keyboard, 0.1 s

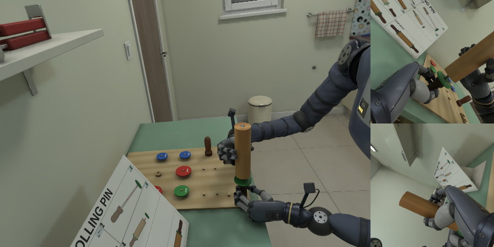R 116 426 618, 37 -30 -88, -92 0 -38, 40, tips 15 16 124, 23 71 126, 6 71 125, -10 42 56, -22 42 51. L 120 567 610, -41 5 91, 91 2 41, 18, tips 15 -29 124, 24 -62 125, 6 -62 125, -10 -43 56, -22 -42 50. Base. Camera 629, -5 45 89, 99 11 0

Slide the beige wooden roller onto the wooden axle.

R> f5 s1 x14 thumb -2 -5 1 index -1 3 0 middle 0 3 1 L> x15
